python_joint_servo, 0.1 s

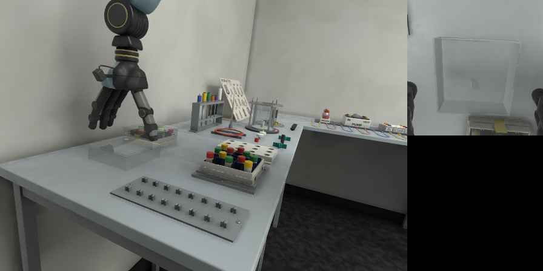R joints -10 72 1 76 -1 32 11, 810 147 90, -1 1 -100, 100 0 -1, 152, tips 0 -93 176, 30 98 175, 0 91 178, -30 99 174. Torso joints 787. Camera 352 608 235, 41 -88 -23, -89 -44 9
arm.servo_j([-0.178, 1.261, 0.020, 1.335, -0.018, 0.550, 0.197])
arm.gripper.move(0.152)
arm.move_thumb(0.000, -0.093, 0.176)
arm.move_index(0.030, 0.098, 0.175)
arm.move_middle(0.000, 0.091, 0.178)
arm.move_ring(-0.030, 0.099, 0.174)
torso.move(0.787)

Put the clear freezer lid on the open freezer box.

arm.move_thumb(0.000, -0.092, 0.175)
arm.move_index(0.030, 0.091, 0.178)
arm.move_middle(0.000, 0.090, 0.178)
arm.move_ring(-0.030, 0.090, 0.178)
